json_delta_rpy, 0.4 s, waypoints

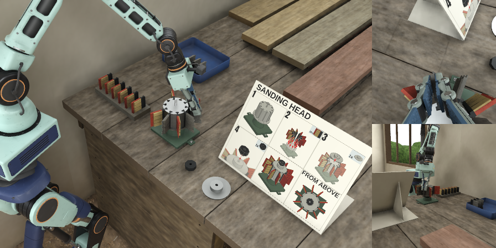R 445 -411 124, 13 -35 -93, -93 -36 0, 8. Base. Camera -578 -928 1105, 65 35 -68, 50 -87 3

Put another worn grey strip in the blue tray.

{"arm": {"position": {"x": 7.7, "y": 3.8, "z": 85.4}, "rotation": {"roll": 0.0, "pitch": -0.1, "yaw": 1.1}, "grip": 0.00}, "base": {"forward": 0.1, "left": -0.1, "turn_left": 0.0}}
